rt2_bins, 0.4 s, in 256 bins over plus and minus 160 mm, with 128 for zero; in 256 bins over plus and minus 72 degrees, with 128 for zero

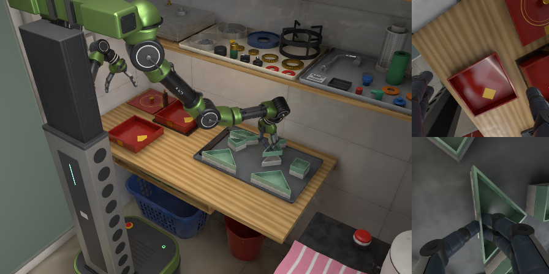R 535 -525 86, 0 -18 -98, -1 -98 18, 0, tips 0 -8 144, 12 6 146, -12 6 146. L 362 255 252, 0 0 -100, 81 -58 0, 126, tips 0 75 145, 12 -74 147, -12 -74 147. Base. Camera -796 -1097 1183, 66 47 -59, 57 -82 -1

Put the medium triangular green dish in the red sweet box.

0 128 128 130 128 128 128 255 128 128 128 128 128 128 128 128 128 128 128 128 128 128 128 0 128 128 128 128 128 128 128 128 128 128 128 128
